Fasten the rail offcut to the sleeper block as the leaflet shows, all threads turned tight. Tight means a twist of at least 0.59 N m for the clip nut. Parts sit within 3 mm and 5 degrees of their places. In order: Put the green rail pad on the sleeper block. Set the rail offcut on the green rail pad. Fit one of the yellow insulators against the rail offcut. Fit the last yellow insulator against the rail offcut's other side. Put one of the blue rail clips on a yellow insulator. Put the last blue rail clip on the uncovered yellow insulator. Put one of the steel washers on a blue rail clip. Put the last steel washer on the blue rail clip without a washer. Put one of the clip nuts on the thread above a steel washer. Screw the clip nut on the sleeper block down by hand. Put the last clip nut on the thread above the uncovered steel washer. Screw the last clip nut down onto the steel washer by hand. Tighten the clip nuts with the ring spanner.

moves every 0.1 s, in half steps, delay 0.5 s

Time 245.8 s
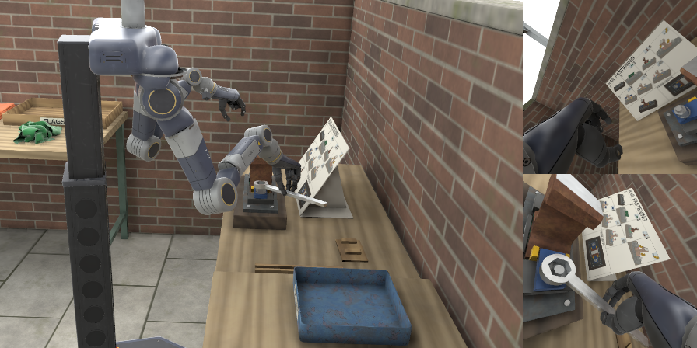C521 R528667662522597486564496576014t514531625i524561625m505561626r490543556l478542551e474640578 L480630753527591531408534479027t515482624i515425625m506456574r490460566l479461560e403645694

Re510496499
hold
hold
hold
R499510497504500508500
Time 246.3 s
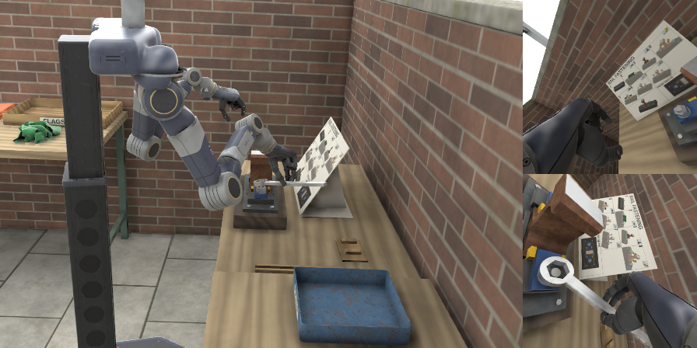C521 R527660663532592478564496577014t514531625i524561625m505561625r490543556l478542551e477638581 L480630753527591531408534479027t515482624i515425625m506456574r490460566l479461560e403645694

R501522496507500514500
R501522496505500511500
R499516497
R501508496
R503500492502500501500
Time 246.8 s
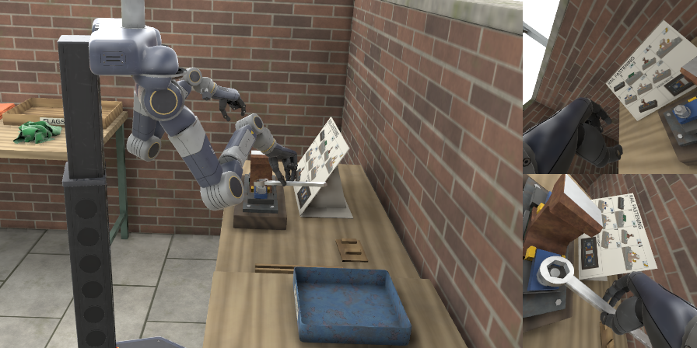C521 R527660663532592478564496577014t514531625i524561625m505561625r490543556l478542551e478637581 L480630753527591531408534479027t515482624i515425625m506456574r490460566l479461560e403645695

R506504492506500506500
R506512492511500512500
R507516490513500513500
R504518491513500513500
R503516492511500512500
